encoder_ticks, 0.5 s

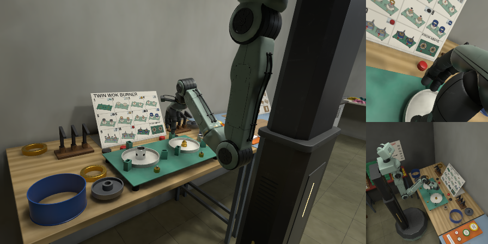R joints 3 -7 135 -13 -93 18, 476 -47 151, 0 0 -100, 90 -43 0, 57, tips 19 18 149, 30 94 150, 8 94 150, -13 48 79. Torso joints 675. Base. Camera -289 588 503, 70 -65 -30, -65 -75 10
2080,1963,3589,1899,989,2249,57,19,18,149,30,94,150,8,94,150,-13,48,79,675,0,0,2048

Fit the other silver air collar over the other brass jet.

2328,2005,3494,2058,1066,2032,57,19,18,149,30,94,150,8,94,150,-13,48,80,675,0,0,2048
